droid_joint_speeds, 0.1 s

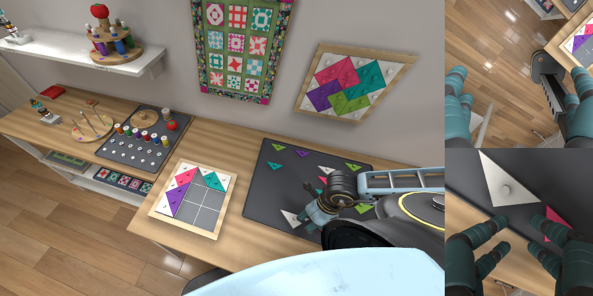R joints 55 106 -110 139 -126 54 -45, 170 -360 71, -10 0 -100, -3 -100 0, 22, tips 18 -19 131, 19 19 132, -19 18 131, -19 -18 131. L joints 149 46 -131 64 -58 112 -80, 472 390 553, 0 0 -100, 0 -100 0, 112, tips 19 66 131, 19 -66 131, -19 -66 131, -19 66 131. Torso joints 813. Base. Head -21 52. Camera 122 -27 686, 57 -22 -79, -36 -93 0

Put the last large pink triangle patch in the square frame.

[-0.17, 0.45, -0.04, -0.22, 0.30, -0.42, -0.54, 0.81, 0.000, 0.000, 0.000, 0.000, 0.000, 0.000, 0.000, 0.000, 0.000, 0.000, 0.000, 0.000, -0.01, -0.01, 0.00, -0.02, 0.00, 0.00, -0.01, 0.00, 0.000, 0.000, 0.000, 0.000, 0.000, 0.000, 0.000, 0.000, 0.000, 0.000, 0.000, 0.000, 0.000, 0.000, 0.000, 0.00, 0.00, 0.00]
